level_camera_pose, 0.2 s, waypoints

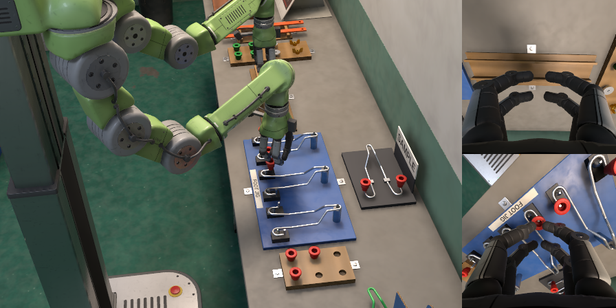R 72 1097 1275, -1 100 0, 49 1 87, 9, tips 18 -11 147, 18 13 146, -18 10 147, -18 -10 147. L 56 1071 1667, 0 100 0, -10 0 100, 16, tips 19 16 130, 18 -16 131, -18 -16 131, -18 16 131. Base. Camera 1179, -3 65 76, 100 4 0
R518774569499600500549501587009t500500500i500500500m500500500r500500500 L514768667500600500490500600016t500500500i500500500m500500500r500500500 B500500500

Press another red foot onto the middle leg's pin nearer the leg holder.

R518775569500600500549501587006t500502499i500496499m500496499r500503499 Lt500501500
